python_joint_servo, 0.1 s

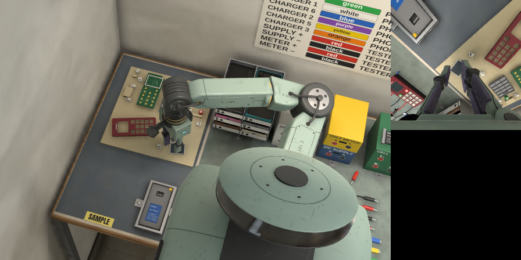R joints 14 98 -74 126 -73 98 -24, 463 285 72, -1 0 -100, 67 74 -1, 24. Torso joints 577. Base. Camera -330 93 1525, 50 9 -86, 26 -97 5
arm.servo_j([0.245, 1.719, -1.289, 2.193, -1.275, 1.706, -0.421])
arm.gripper.move(0.024)
torso.move(0.577)
base.move(0.000, 0.000, 0.000)

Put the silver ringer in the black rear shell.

arm.servo_j([0.290, 1.721, -1.320, 2.080, -1.315, 1.712, -0.852])
torso.move(0.576)
